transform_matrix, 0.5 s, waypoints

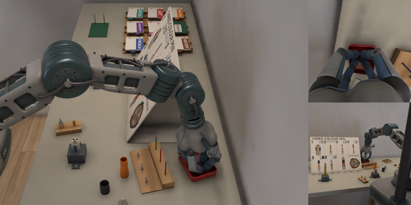R 709 -133 25, 20 -4 -98, -80 56 -19, 10, tips 0 -14 157, 13 0 157, 0 15 157, -15 0 157. Camera 433 -806 798, 16 77 -61, 98 -20 1
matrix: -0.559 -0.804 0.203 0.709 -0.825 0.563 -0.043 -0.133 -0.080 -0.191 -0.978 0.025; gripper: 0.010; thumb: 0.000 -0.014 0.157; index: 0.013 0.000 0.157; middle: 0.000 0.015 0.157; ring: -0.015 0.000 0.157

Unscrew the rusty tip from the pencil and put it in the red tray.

matrix: -0.559 -0.804 0.204 0.709 -0.825 0.563 -0.043 -0.133 -0.080 -0.193 -0.978 0.025; gripper: 0.024; thumb: 0.000 -0.021 0.157; index: 0.021 0.000 0.157; middle: 0.000 0.023 0.157; ring: -0.022 0.000 0.157
